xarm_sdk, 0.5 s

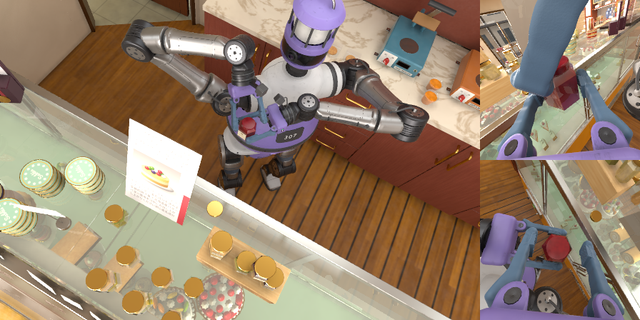R 233 -238 1387, 64 3 -77, 6 -100 1, 75. L 231 -240 1333, 11 -99 -10, -99 -11 0, 55. Camera 663 -476 2248, -34 19 -92, 27 96 10
right.set_servo_cartesian([232.7, -237.5, 1386.5, 179.5, -40.0, 3.6])
right.set_gripper_position(638)
left.set_servo_cartesian([231.0, -240.1, 1332.6, 179.2, -84.0, -82.8])
left.set_gripper_position(464)

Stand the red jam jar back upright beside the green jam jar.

right.set_servo_cartesian([232.6, -237.4, 1384.1, 179.6, -40.0, 3.5])
right.set_gripper_position(298)
left.set_servo_cartesian([231.0, -239.9, 1333.5, 179.5, -84.1, -83.1])
left.set_gripper_position(380)
